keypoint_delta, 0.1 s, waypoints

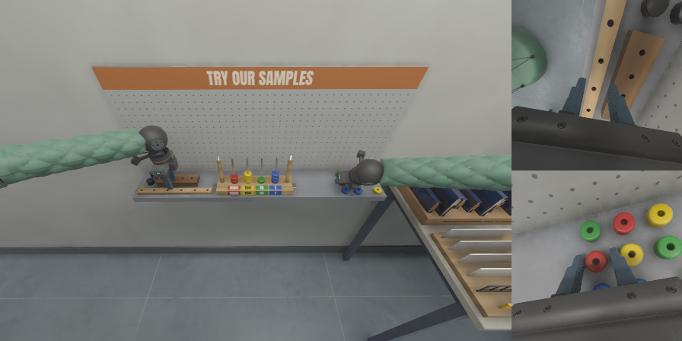R 372 651 605, 0 82 57, 100 0 1, 41. L -333 608 557, 0 100 0, 0 0 100, 34. Base. Head 0 44. Camera 668, 0 70 72, 100 0 0

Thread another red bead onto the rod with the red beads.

R501499500514500500484500500 L500500500501500500501500500 B500501500 E501500
